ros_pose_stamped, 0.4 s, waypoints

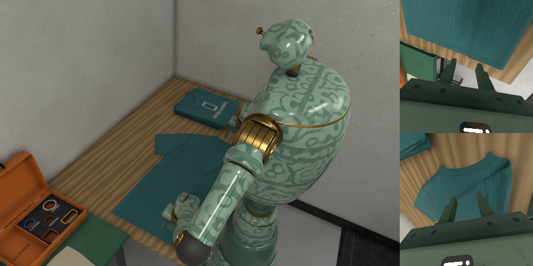R 275 -298 98, 33 0 -94, -94 -2 -33, 44. L 259 311 98, 34 1 -94, -94 -3 -34, 44. Base. Camera -118 885 1203, 33 -68 -66, -87 -48 6
right_pose: {position: {x: 0.2750, y: -0.2984, z: 0.0975}, orientation: {x: -0.704, y: 0.690, z: -0.120, w: 0.120}}
right_gripper: {position: 0.0438}
left_pose: {position: {x: 0.2591, y: 0.3105, z: 0.0978}, orientation: {x: -0.707, y: 0.686, z: -0.121, w: 0.126}}
left_gripper: {position: 0.0437}
base: {forward: 0.0000, left: 0.0000, turn_left: 0.000}

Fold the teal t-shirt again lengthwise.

right_pose: {position: {x: 0.4224, y: -0.2467, z: 0.1027}, orientation: {x: -0.714, y: 0.697, z: -0.048, w: 0.047}}
left_pose: {position: {x: 0.3978, y: 0.3107, z: 0.0983}, orientation: {x: -0.715, y: 0.696, z: -0.047, w: 0.051}}
